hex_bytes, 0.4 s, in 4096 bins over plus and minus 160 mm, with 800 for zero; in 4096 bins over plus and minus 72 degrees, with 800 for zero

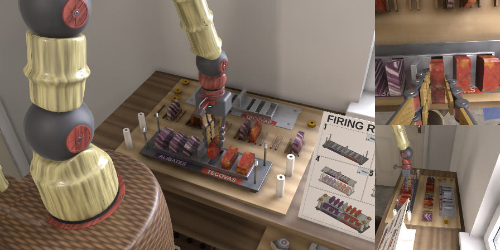R 19 846 950, 0 100 0, 88 0 -47, 21. Base. Camera 956, -5 63 77, 100 8 0

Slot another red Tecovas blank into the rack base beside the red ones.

7FC8038EF800800800FF1800800800
